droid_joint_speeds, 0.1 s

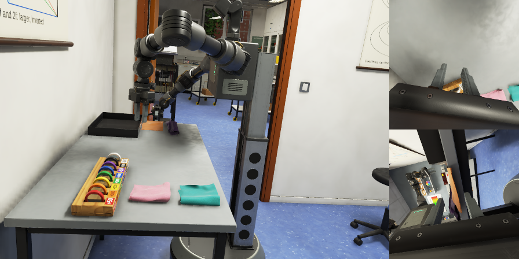R joints 45 55 -96 53 -4 89 -55, 429 -391 4, -1 100 -9, 0 -9 -100, 46. L joints 113 46 -122 119 -69 7 29, 460 327 167, 0 0 -100, -76 65 0, 33. Torso joints 800. Base. Camera 336 1621 464, -8 -97 -25, -99 6 9

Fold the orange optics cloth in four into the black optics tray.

[0.00, 0.00, 0.01, 0.08, 0.00, -0.08, 0.00, 0.58, 0.00, 0.00, 0.00, -0.01, 0.00, 0.00, -0.01, 0.70, 0.000, 0.000, 0.000, 0.00]
